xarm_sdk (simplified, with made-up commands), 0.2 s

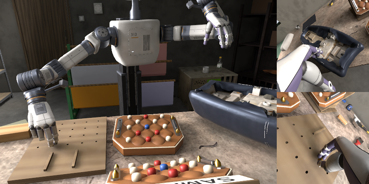R 607 -545 40, 0 0 -100, 98 18 0, 5, tips 15 36 125, 24 54 126, 7 57 126, -10 40 62, -21 39 56. L 541 188 310, 0 0 -100, -100 0 0, 96, tips 15 12 123, 21 -106 124, 4 -106 125, -13 -107 122, -28 -104 102. Base. Camera 1253 -477 436, -86 35 -36, 38 92 -2
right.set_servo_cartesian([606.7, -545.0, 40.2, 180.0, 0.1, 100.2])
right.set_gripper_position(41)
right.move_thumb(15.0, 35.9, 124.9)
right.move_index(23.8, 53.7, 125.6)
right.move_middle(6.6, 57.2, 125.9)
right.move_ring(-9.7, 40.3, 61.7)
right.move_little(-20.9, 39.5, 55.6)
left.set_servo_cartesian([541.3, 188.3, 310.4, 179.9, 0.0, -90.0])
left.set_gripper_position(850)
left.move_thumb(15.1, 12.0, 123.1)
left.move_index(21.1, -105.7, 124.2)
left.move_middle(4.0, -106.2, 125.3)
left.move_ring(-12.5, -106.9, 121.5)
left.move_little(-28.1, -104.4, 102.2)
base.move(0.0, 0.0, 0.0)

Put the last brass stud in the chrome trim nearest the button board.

right.set_servo_cartesian([605.3, -537.1, 71.2, 180.0, 0.1, 103.7])
right.set_gripper_position(0)
right.move_thumb(15.0, 42.0, 122.8)
right.move_index(22.9, 51.0, 124.5)
right.move_middle(6.3, 53.3, 124.4)
right.move_ring(-9.7, 41.3, 59.7)
right.move_little(-21.0, 40.0, 54.7)
left.set_servo_cartesian([541.1, 188.6, 310.4, 179.9, 0.0, -90.0])
